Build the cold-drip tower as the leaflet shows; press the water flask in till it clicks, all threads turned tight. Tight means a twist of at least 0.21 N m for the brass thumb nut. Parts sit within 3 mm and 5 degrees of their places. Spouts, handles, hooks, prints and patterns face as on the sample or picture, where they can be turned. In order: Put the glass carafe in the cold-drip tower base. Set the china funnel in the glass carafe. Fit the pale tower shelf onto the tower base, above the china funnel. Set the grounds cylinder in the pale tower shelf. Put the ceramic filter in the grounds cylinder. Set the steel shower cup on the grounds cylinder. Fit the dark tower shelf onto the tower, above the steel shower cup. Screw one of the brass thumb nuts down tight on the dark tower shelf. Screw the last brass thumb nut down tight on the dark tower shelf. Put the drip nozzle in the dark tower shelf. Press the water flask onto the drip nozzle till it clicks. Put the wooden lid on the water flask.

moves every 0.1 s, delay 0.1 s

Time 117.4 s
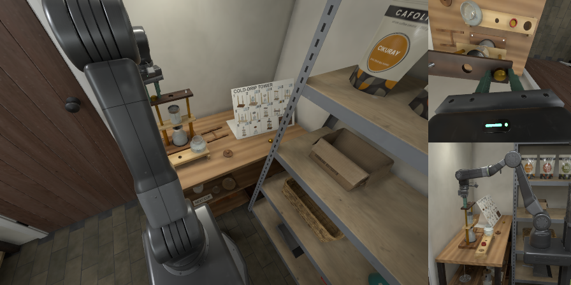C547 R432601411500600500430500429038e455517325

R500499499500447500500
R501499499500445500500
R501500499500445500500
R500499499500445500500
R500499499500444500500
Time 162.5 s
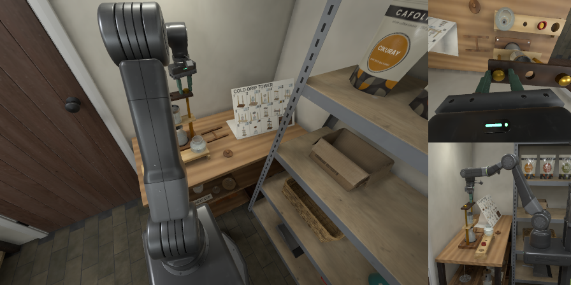C547 R466601427500600501431501427038e466521336

R500499498500445500500
R500499498500445500500
R500499499500444500500
R500499499500444500500
R499500499500445500500
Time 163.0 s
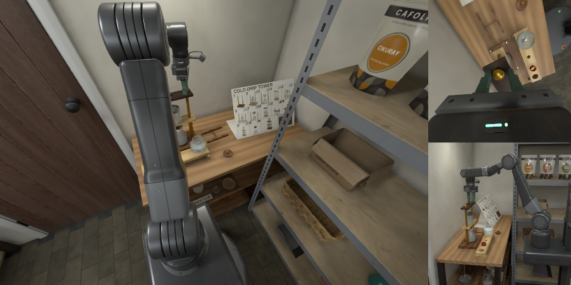C547 R466601427500600501526501404038e466521336

R499499499500445500500
R500499499500444500500
R500499498500444500500
R500499498500445500500
R500499499500445500500
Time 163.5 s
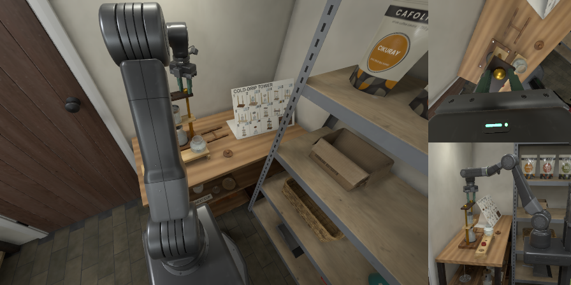C547 R466601426499600500596501472038e466521336

R500499499500445499500
R500499499500445499500
R500499499500444500500
R500500499500444500500
R500500499500445500500
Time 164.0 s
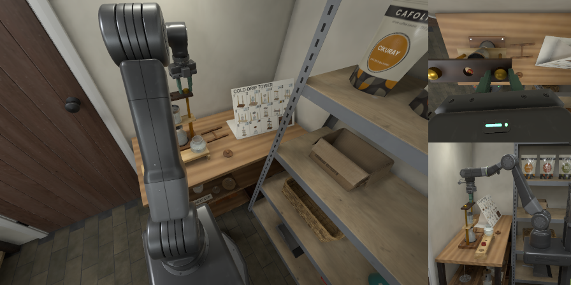C547 R466601427500600499574500567038e466522336

R500499499500445500500
R500499499500444500500
R500499499500446500500
R500499499500455500500
R500499499500466500500
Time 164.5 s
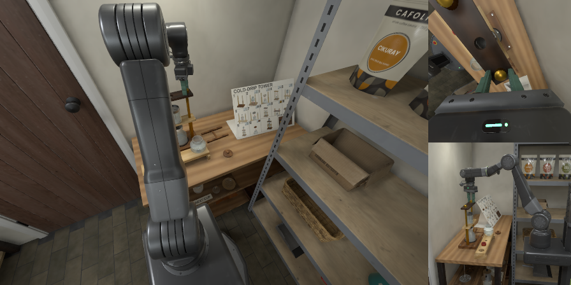C547 R466601427501600500484501599038e466522336

R500499498500481500500
hold
hold
R500499499500500500462
hold
hold
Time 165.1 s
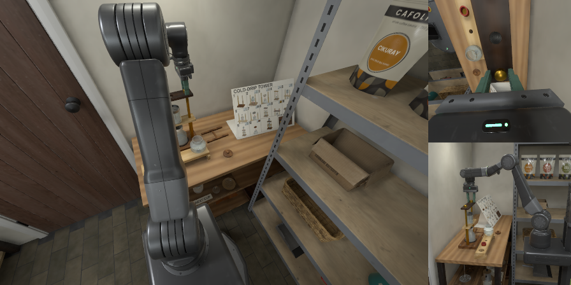C547 R466601427501600499461501592038e466522336

hold
hold
hold
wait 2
R500499497500521500500
R500499497500542500500
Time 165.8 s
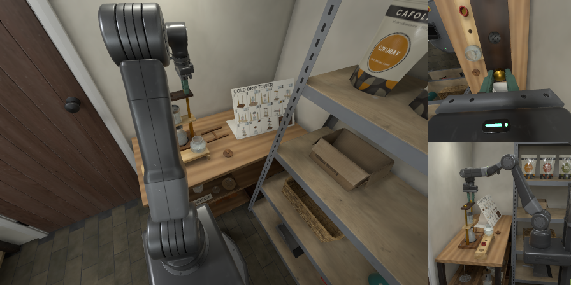C547 R466601427501600500471500596026e466521336

R500499497500551500500
R500499497500552500500
R500499497500552500500
R500499496500551500500
R500499496500551500500
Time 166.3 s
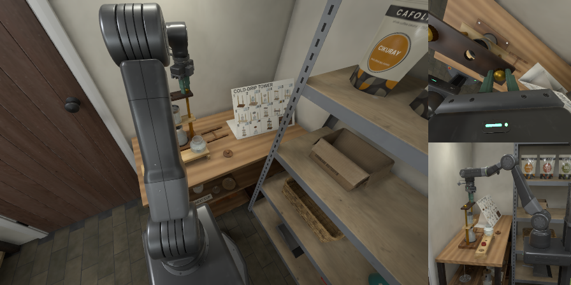C547 R466601427500600500560500580026e466522336

R500499496500552500500
R500499496500552500500
R500499495500552500500
R499499495499552500500
R499499495499552500500
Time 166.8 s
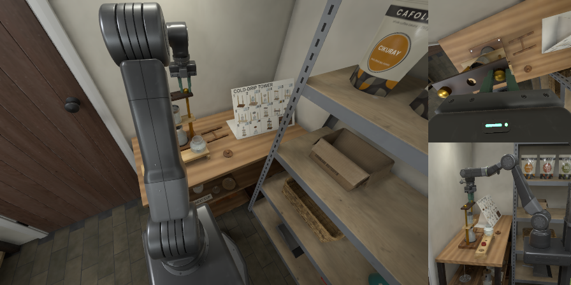C547 R466601427500600500600500499026e466521336

R499500495499551500500
R499500495499551500500
R498500495499552500500
R498500496499551501500
R498500496499542501500
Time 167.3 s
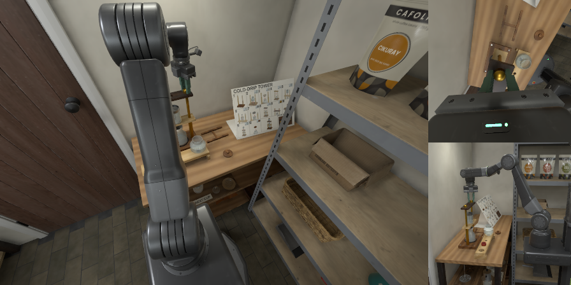C547 R466601427500600500560500420026e466521336

R498500496500532500500
R499500497500520500500
hold
hold
hold
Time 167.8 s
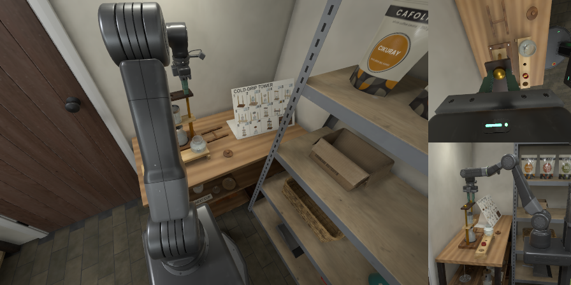C547 R466601427500600501534501406027e466521336

R501499497499507500500
R501499497499512500500
R501499498500510500500
hold
hold
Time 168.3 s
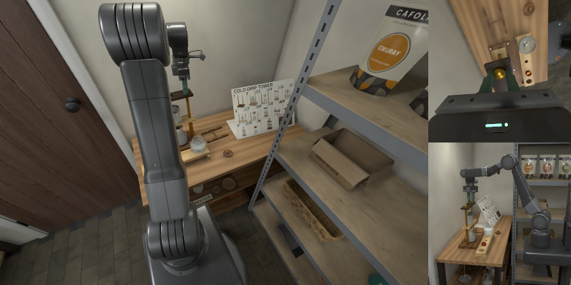C547 R465601427499600500524501403027e466521336

R501500497500501500515
hold
hold
hold
hold
R500499499
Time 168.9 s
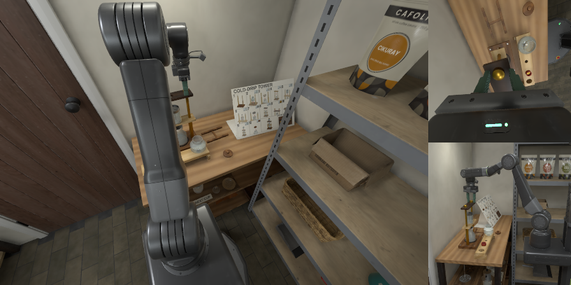C547 R466601426499600500523501403042e466521336

R500497499
R500489499
R499479498
R498474494500497500500
R498475486500493500500
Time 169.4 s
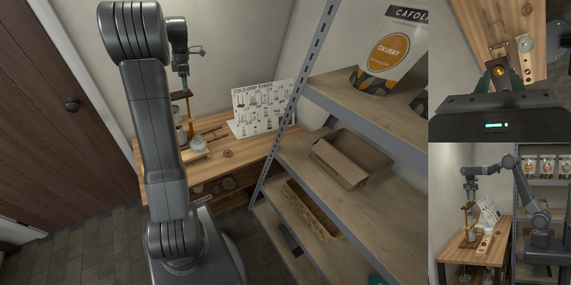C547 R465594426499600500524500403042e466520334

R496485473500487500500
R494497460500480500500
R491511449500472500500
R489523445500466500516
R486535450500464500500
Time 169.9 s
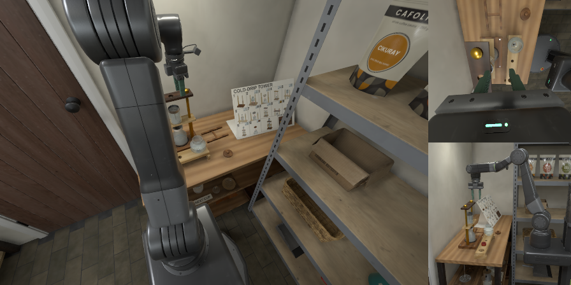C547 R462595405499600500562501421042e467512316

R482545458500464499500
R479552468499465499500
R477556474499466500500
R476558478500467501500
R476557478500468501500
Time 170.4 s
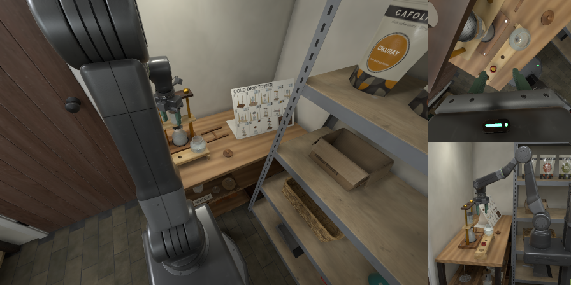C547 R451623388500600500597500475058e463511313

R476556478500468500500
R477556479500468500500
R478553479500469500500
R480548481500472500500
R485536485500479501500
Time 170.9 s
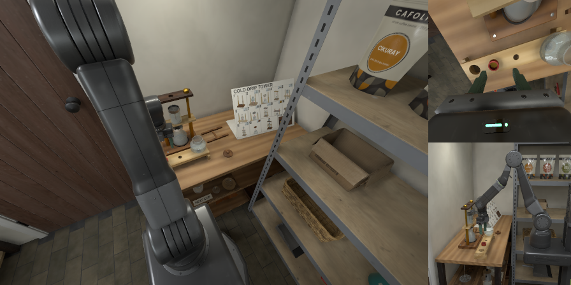C547 R439652377501600499595500531058e450518325

R490524490500486501500
R495511495500493500500
hold
R501499499
hold
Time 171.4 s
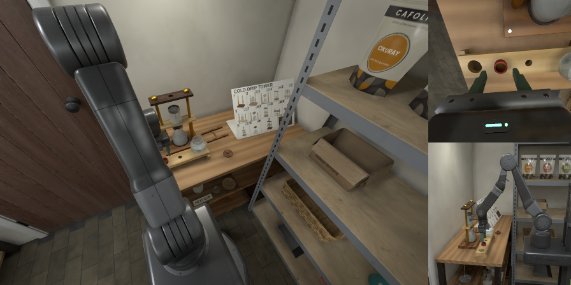C547 R436659374500600499590500543058e446521328

hold
hold
hold
R501500501
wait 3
R501505499501500501500
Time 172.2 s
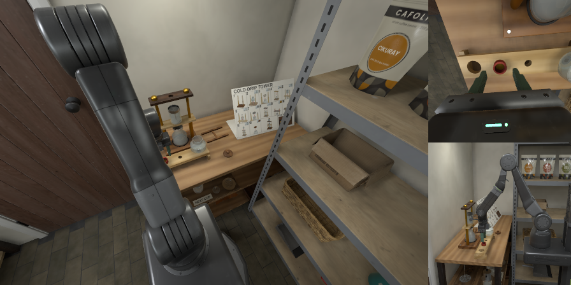C547 R437659375500600499590500543058e446521329

R501512499
R501517500
R501518500
R500516499
R500513499
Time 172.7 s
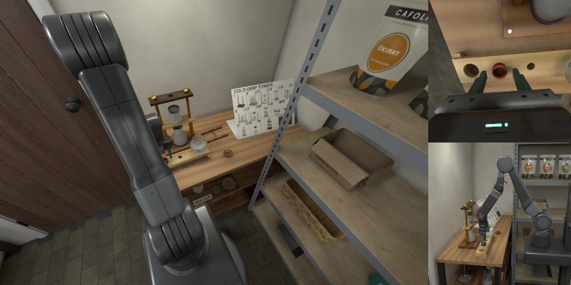C547 R437667375500600500590500543058e443526334

R500507499
hold
hold
R501499499500500500460
R501500500500500500460
R501500500500500500460
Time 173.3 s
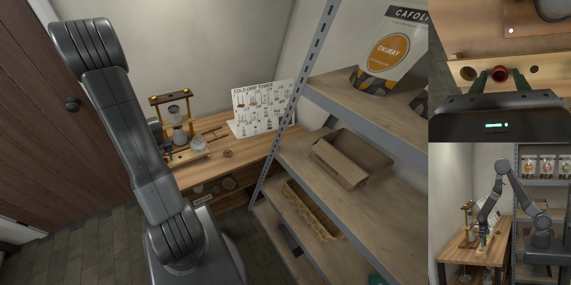C547 R437670375500600500590500543058e442527336

R500499499
hold
R500499499501500500460
hold
hold
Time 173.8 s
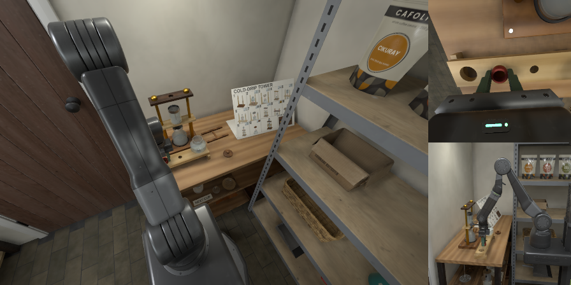C547 R437670375500600501590500543035e442527336

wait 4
R501489499
R501478499
R501470499
R500467500
R501461503
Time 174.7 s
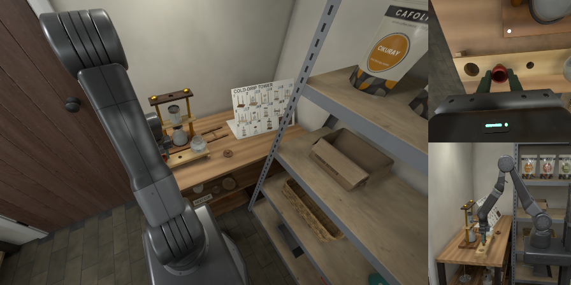C547 R437660375500600501590500543035e447520328

R504456506
R508452510
R510450514
R511448517
R511448518
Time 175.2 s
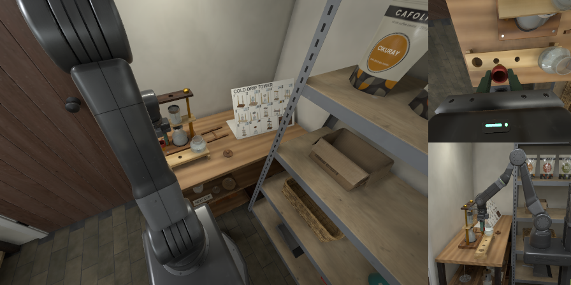C547 R440636380499600501590500543035e458512314

R512449519
R512449519
R511449520
R511449521
R510450522
